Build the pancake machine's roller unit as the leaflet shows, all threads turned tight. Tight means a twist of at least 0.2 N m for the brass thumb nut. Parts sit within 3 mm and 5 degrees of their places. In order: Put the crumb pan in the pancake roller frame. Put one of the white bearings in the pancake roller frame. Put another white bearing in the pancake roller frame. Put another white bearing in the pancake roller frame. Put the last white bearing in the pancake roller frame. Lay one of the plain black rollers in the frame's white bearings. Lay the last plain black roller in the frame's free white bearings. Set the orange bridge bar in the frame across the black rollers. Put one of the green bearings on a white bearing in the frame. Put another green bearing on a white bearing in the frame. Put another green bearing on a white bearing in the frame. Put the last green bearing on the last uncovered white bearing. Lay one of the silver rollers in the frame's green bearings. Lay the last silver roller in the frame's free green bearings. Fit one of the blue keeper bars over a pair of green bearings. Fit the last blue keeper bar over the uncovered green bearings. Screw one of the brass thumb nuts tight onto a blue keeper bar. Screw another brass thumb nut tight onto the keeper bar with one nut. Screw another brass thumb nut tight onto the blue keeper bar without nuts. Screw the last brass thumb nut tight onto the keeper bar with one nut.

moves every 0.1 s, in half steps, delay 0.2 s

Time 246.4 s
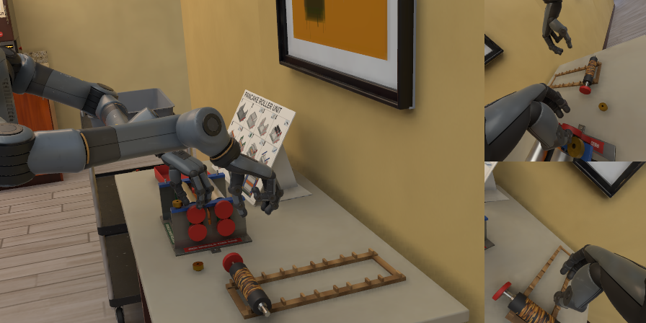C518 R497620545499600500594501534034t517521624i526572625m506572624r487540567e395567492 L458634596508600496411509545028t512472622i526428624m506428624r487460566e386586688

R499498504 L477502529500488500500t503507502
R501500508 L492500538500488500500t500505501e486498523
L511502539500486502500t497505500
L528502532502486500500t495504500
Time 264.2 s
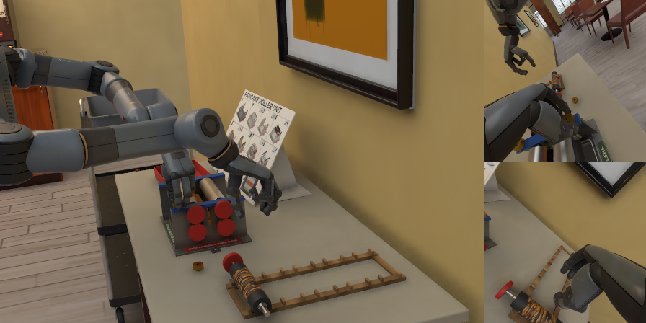C518 R495621546499600500594501535038t517520624i526574625m506574624r487540567e395567491 L449635602500600499456501590016t526470624i525433626m506442623r486457556e389571696

R423566556500480500500 L491482494t494510500i501492499m500486501r500502506
R415574562502480500500 L496472501t493507500i500495499m500487500r500503507
R415580568502478500500 L498452514500498500500m500493500r500501506
R418580567500478500500 L496440533500496502500t497500500i500501500m500499500r500500505e487460531
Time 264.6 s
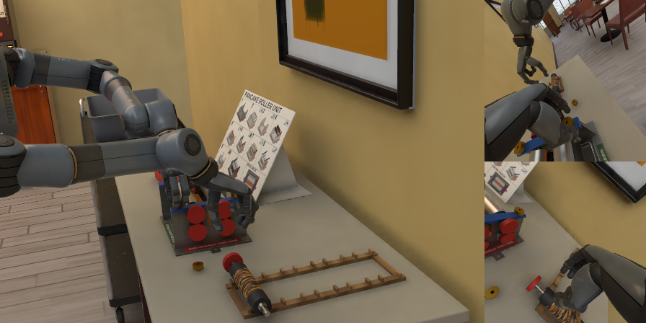C518 R481634556499600499588501547038t517520624i526574625m506574624r487540567e391571489 L448632601500600499457501590032t522477623i526427625m506431624r487459560e389570696

R425572560500480500500 L486462571500490502500e465462553
R436564550500484500500 L480490603500484500500t499499500
R459550532500490500500 L474508618500482500500
R482534515 L475512620500484502500t499500500
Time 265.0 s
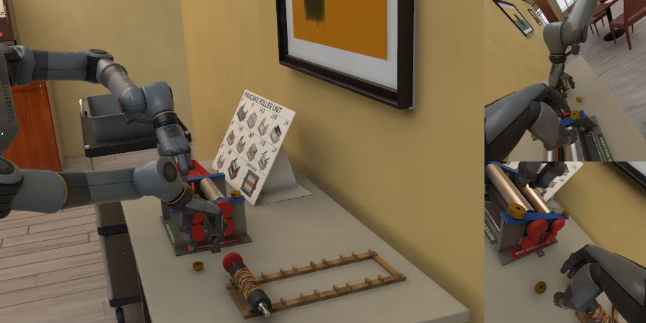C518 R464651570500600500580501560038t517520624i526574625m506574624r487540567e386580490 L446623612500600499452501587035t518479623i526427625m506427624r487460566e385563704

R496520503 L476514618500484502500
L478514618500482502500
L476514618500482502500
R500498498 L474512618500484500500
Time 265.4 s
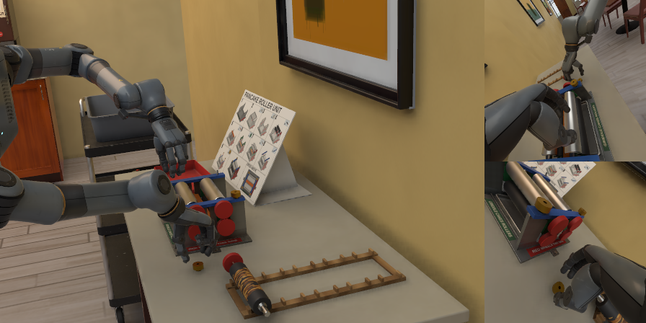C518 R460657573500600500578501562038t517520624i526574625m506574624r487540567e385586492 L441626639500600499440501580035t517478623i526428625m506427624r487460566e367559719

Re500500500 L474512618500484500500e429458523
L476514618502484502500
R500500500 L478512620502482502500
L477512620500482500500
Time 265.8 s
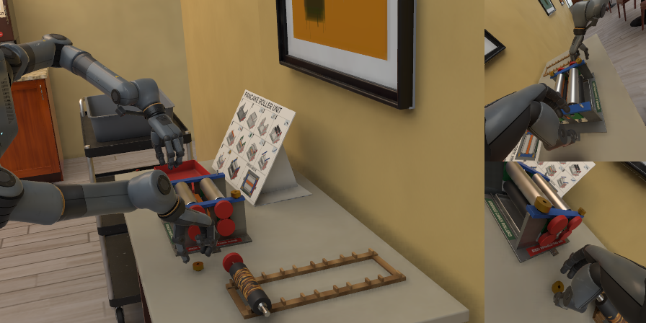C518 R460657573500600500578500562038t517520624i526574625m506574624r487540567e385586492 L435629666500600499431501572035t517478623i526428625m506427624r487460566e349551726

L477512620500484500500
L475514614500484502500
L480526595500486502500
L486538571502490500500
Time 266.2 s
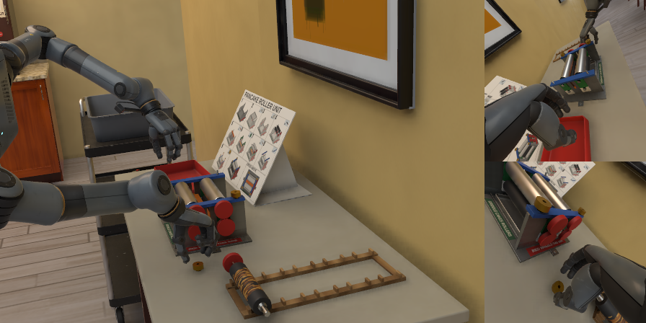C518 R460657573500600500578500562038t517520624i526574625m506574624r487540567e384586492 L430632692500600499422500562035t517478623i526428625m506427624r487460566e337544728

L492540538502494500500
L498532513
L498516502
R500500500
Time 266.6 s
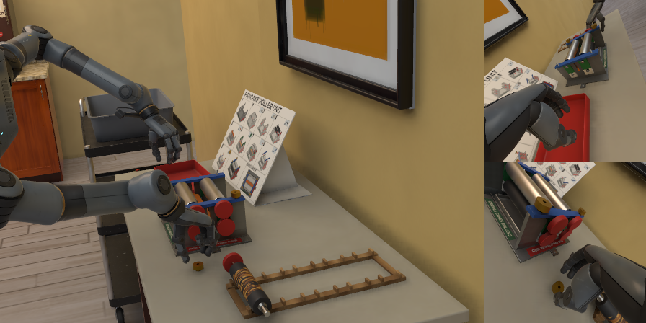C518 R460657573500600500578501562038t517520624i526574625m506574624r487540567e384586492 L428639705500600499418500557035t517478623i526428625m506427624r487460566e334544728

hold
hold
hold
hold
L502500500
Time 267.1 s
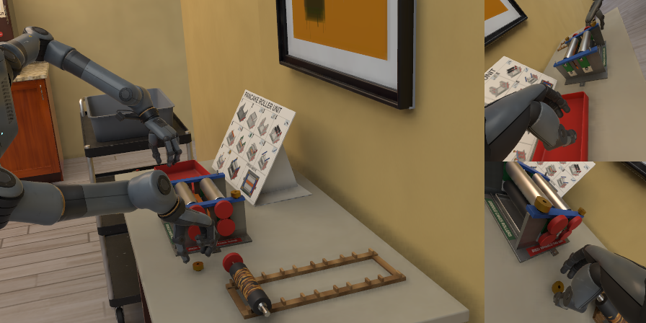C518 R460657573500600500578501562038t517520624i526574625m506574624r487540567e385586492 L427640705500600500418500557035t517478623i526428625m506427624r487460566e334545728

hold
hold
hold
R502514500
R504530499500498500500
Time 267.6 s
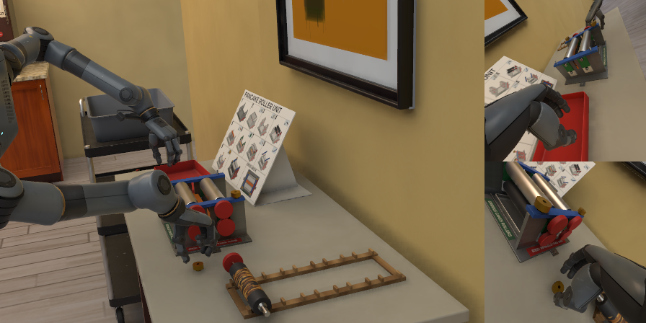C518 R460657573500600500578500562038t517520624i526574625m506574624r487540567e385586492 L428640705500600500418500557035t517478623i526428625m506427624r487460566e334545728

R502534500
R502528500
R500518498
hold
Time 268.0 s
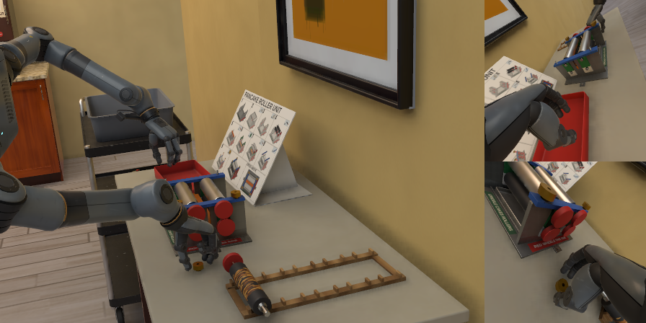C518 R461663573500600500578501563038t517520624i526574625m506574624r487540567e385588493 L428640705500600500418500557035t517478623i526428625m506427624r487460566e334545728

hold
Rt500506500i499494500m500495500
Rt500512500i499488500m500489500
Rt500512500i499487500m500488500
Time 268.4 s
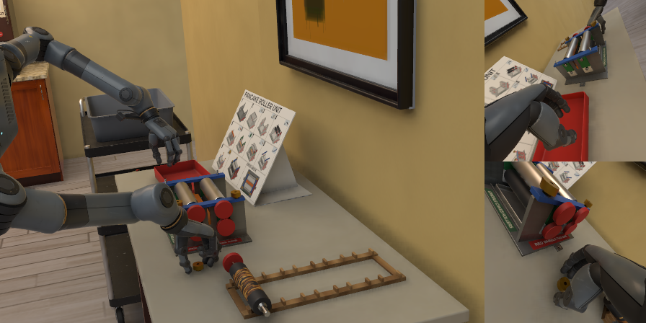C518 R461664573500600500578500563038t517520624i526574625m506574624r487540567e384589494 L428640705500600500418500557035t517478623i526428625m506427624r487460566e334545728

Rt500503500i500496500m500498500
Rt501505499i500498499m500499499r500500499
Rt502513496i500495498m500496498r500500497
Rt502518494i499491497m500492497
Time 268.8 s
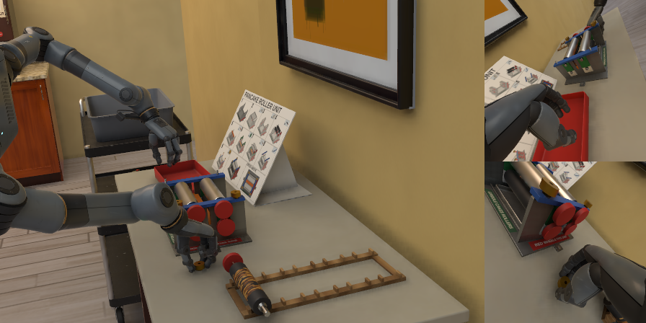C518 R461664573500600500578500563021t516528624i525565625m506566625r487540567e384589494 L428640705500600500418500557035t517478623i526428625m506427624r487460566e334545728

Rr500500497
R500494500t501516495i499489497m500490497r500500497
R500482500m500490496r500500497
R500458500r500500497
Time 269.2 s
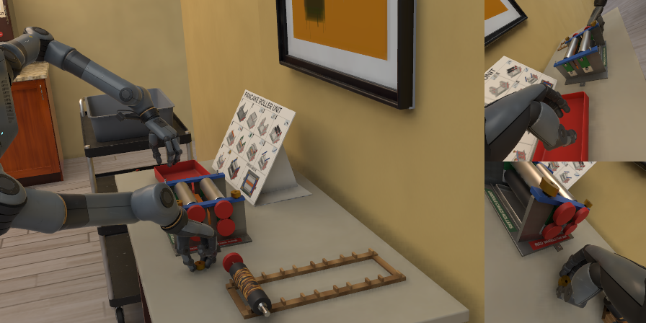C518 R461664573500600500578500563017t517532623i525565625m506565624r487540563e384589494 L428640705500600499418500557035t517478623i526428625m506427624r487460566e334545728

R500430500t502517495r500500497e509458480
R502404500e512442478
R500388500r500501498
R498382511
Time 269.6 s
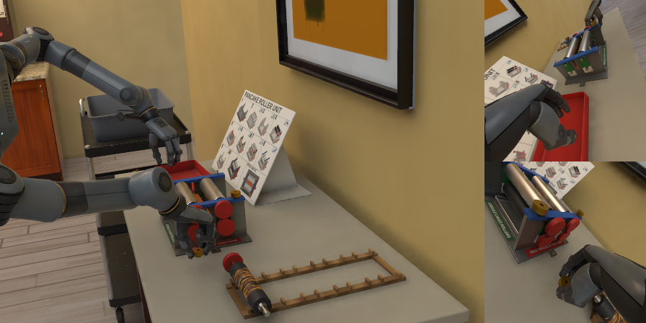C518 R461653573500600500578500563017t516531623i525564625m506565624r487540559e385584491 L428640705500600500418500557035t517478623i526428625m506427624r487460566e334545728

R493382528
R483406554500498502500m500491497r500501499
R471440588500496502500 L500500500
R465470610500494500500
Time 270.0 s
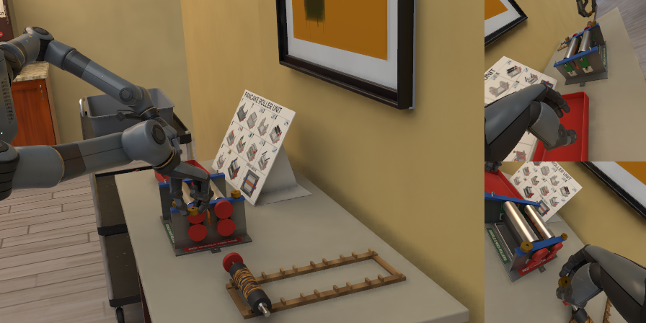C518 R460628577500600500578500563017t516531623i525564624m506565624r487541558e388572488 L428640705500600500418500557035t517478623i526428625m506427624r487460566e334545728

R462486618500494500500e554542566
R460494619500494500500e554540576
R460496619500494500500e551538584
R460496617502494500500t502515496i499492498m500492497r500501499e546534589
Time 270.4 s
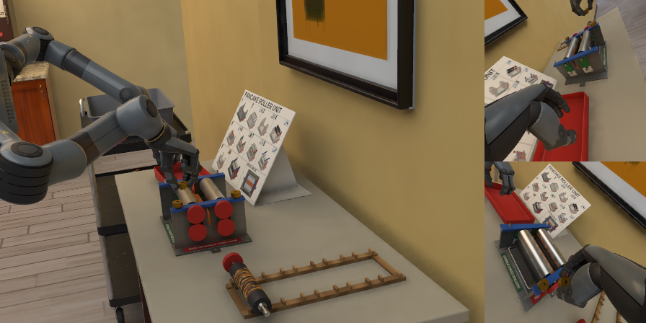C518 R452621601499600500575501566017t516531623i525564624m506565624r487542557e398578498 L428640705500600500418500557035t517478623i526428625m506427624r487460566e334545728

R460496617502494500500t502513496i500493498m500493497
R462496616500494500500t502512496i500494498
R462494616500494500500t502513496
R464504606t502515495i499493498
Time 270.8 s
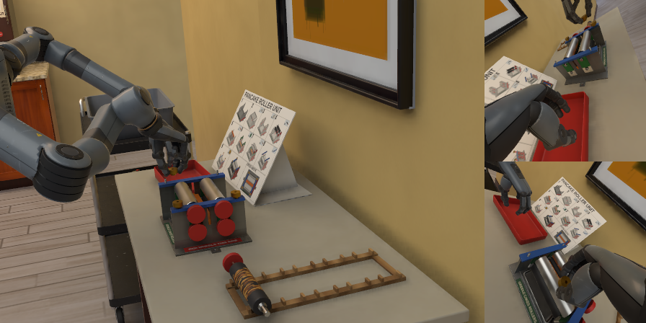C518 R443621627499600500572501570018t516530623i525564625m506564624r486543556e409585518 L428640705500600500418500557035t517478623i526428625m506427624r487460566e334545728

R469522587502496500500t502517495i499491498m500492497
R480532556t502518495m500491497
R490530524i499491497e497508519
R498522502 L501498496
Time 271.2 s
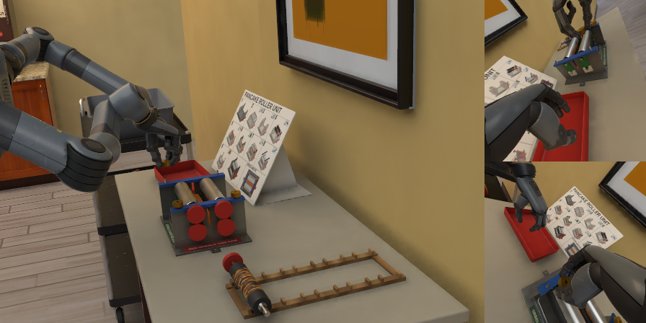C518 R436624649499600499569501572017t516530623i525564625m506564624r486543556e413589539 L428640705500600500418500557035t517478623i526428625m506427624r487460566e334545728

R501510496
Rt502512496i500494498m500494497
R498500502 L498500502
hold
